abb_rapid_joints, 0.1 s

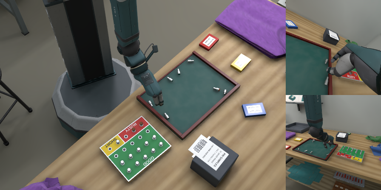R joints -13 69 108 -43 16, 578 142 73, 14 20 -97, 99 -1 14, 11, tips 15 28 124, 15 65 126, 7 44 73. Torso joints 840. Camera 1164 -145 1133, -50 19 -84, 38 93 -1
MoveAbsJ [-12.8,69.3,107.6,-43.1,16.4], vmax, fine, tool0;
g_MoveTo 11.2;
Set_thumb [15.1,28.0,124.0];
Set_index [15.3,64.7,125.5];
Set_middle [6.7,43.7,73.3];
Set_torso [839.6];

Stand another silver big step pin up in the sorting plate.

MoveAbsJ [-20.6,68.1,109.7,-42.0,2.2], vmax, fine, tool0;
g_MoveTo 10.9;
Set_thumb [15.0,28.3,124.0];
Set_index [15.2,64.4,125.5];
Set_middle [6.2,43.7,74.1];
